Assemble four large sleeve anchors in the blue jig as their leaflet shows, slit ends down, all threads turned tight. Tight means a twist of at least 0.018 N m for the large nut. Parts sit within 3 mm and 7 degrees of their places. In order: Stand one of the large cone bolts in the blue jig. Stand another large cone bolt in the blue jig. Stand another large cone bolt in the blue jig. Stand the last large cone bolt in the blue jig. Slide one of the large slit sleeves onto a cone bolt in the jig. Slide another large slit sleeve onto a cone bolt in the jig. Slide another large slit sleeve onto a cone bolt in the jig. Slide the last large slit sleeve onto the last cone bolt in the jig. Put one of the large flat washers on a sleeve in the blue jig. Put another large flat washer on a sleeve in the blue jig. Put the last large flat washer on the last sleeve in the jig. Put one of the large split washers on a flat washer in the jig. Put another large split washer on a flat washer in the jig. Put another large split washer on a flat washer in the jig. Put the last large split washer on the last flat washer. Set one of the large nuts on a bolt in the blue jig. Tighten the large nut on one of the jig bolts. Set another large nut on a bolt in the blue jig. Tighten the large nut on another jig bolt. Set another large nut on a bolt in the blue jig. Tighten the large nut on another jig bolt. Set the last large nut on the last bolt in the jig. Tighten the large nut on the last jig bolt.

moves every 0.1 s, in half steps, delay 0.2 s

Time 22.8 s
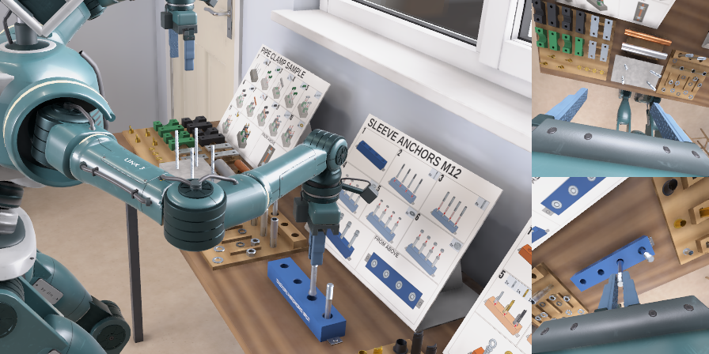C525 R533672526500600500516500401010e484619468 L457621664500600500541500409110e395591696

R500512500
R500512500
R500510500
R498510500
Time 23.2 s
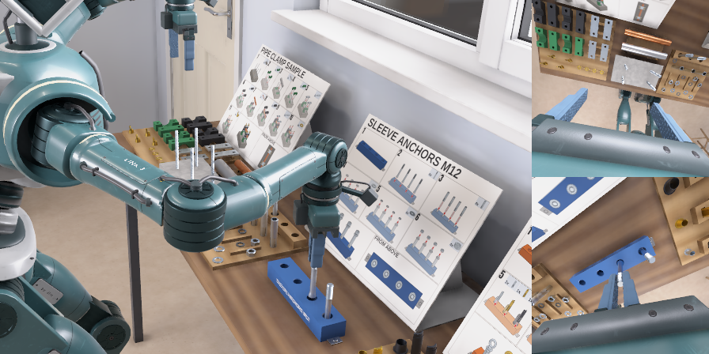C525 R533673526500600500516500401010e484620468 L457621664500600500541500409110e395591696

hold
hold
hold
R500510500
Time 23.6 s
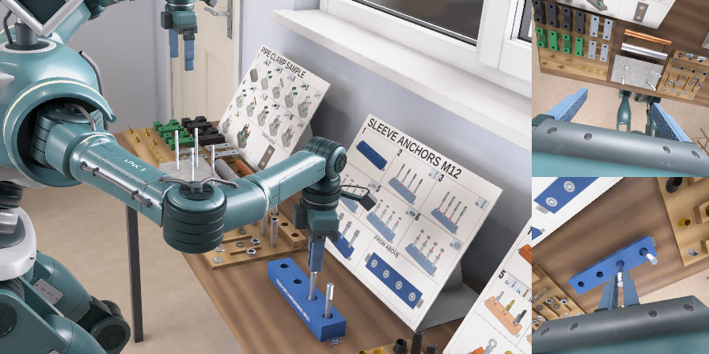C525 R533675526500600500516500401010e484620468 L457621664500600500541500409110e395591696

R500520498
R500524498
R502520500
R500512500
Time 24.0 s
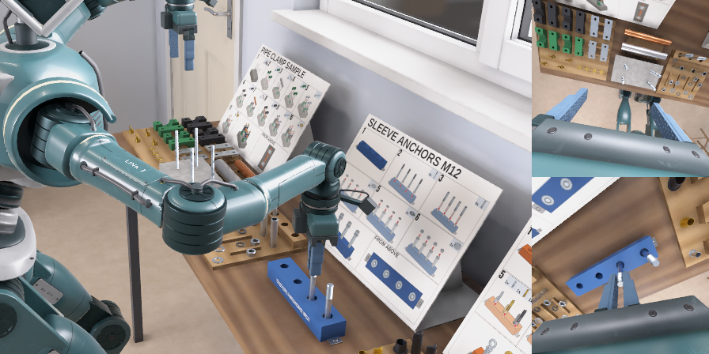C525 R533678526500600500516500401010e484621468 L457621664500600500541500409110e394591696

hold
hold
R500504500500500500514
hold
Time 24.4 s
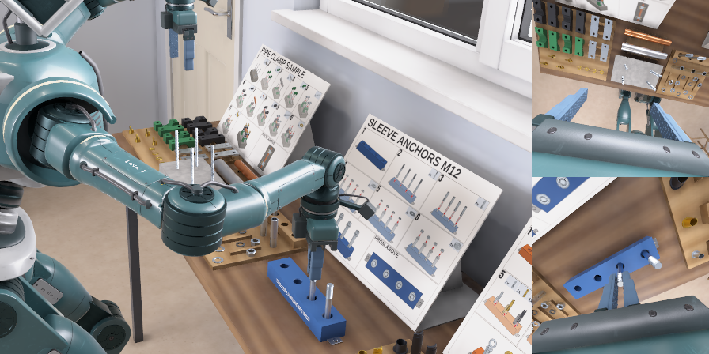C525 R533679526500600500516500401010e484622468 L457621664500600500541500409110e394591696

hold
hold
R500490500
R500476500
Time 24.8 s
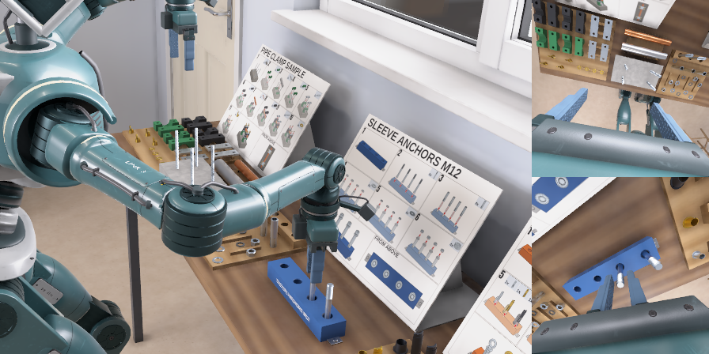C525 R533680526500600500516500401024e484622468 L457621664500600500541500409110e394592696

R500458502e502484500
R499444506e504478501
R495448527
R489466561
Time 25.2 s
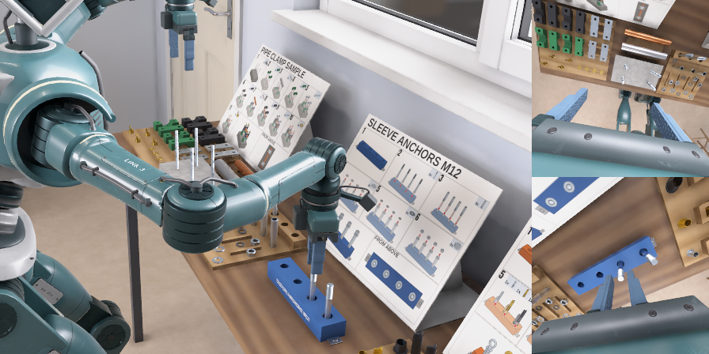C525 R533672526500600500516500401024e484619468 L457621664500600500541500409110e395592696

R484484590
R481494607
R479500614
R479504616
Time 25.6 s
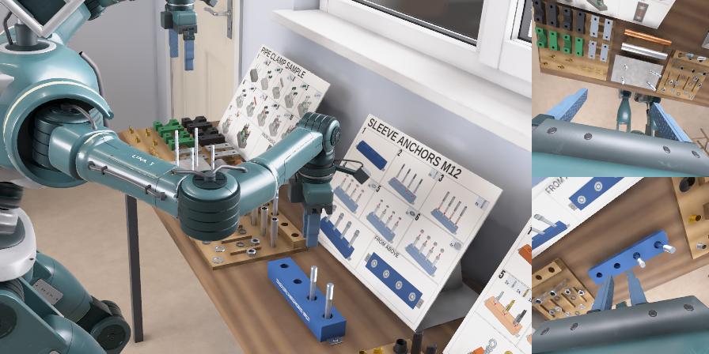C525 R530667542500600500516500401024e491619477 L457621664500600500541500409110e395592696

R479506616
R479506616
R479508614
R481508614
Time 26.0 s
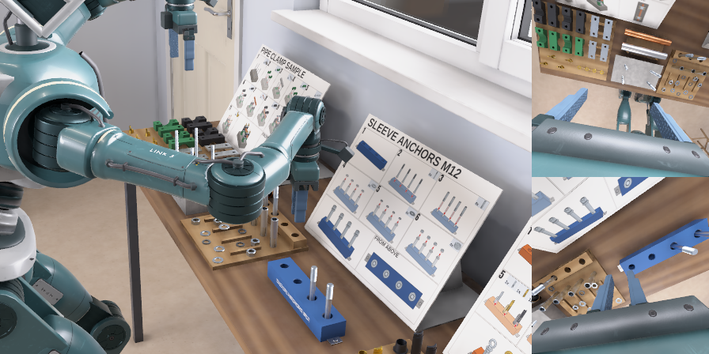C525 R525668566500600500516500401024e499621495 L457621664500600500541500409110e395592696

R481510614
R479510614
R478512612
R480510610
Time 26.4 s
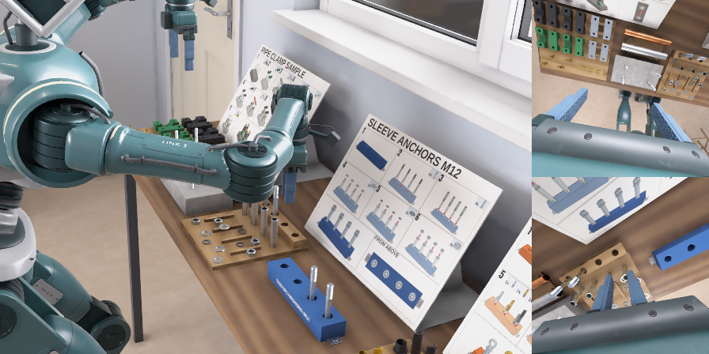C525 R520670590500600500516500401024e503622517 L457621664500600500541500409110e395592696

R484510590
R487506563
R494504534
hold
